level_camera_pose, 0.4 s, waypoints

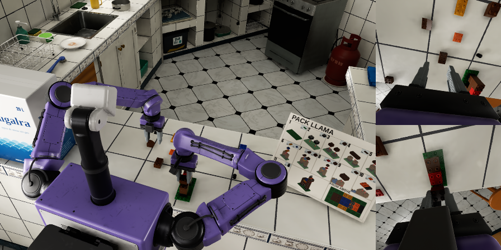R 0 974 823, 0 100 0, 97 0 -25, 30. L -135 942 1015, 0 100 0, 96 0 -26, 45. Base. Camera 1084, 1 65 76, 100 -2 0
R500744456500600500597500475030 L466736504500600500596500474045 B500500500

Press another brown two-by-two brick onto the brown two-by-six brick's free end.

R500749456500600500597500475000
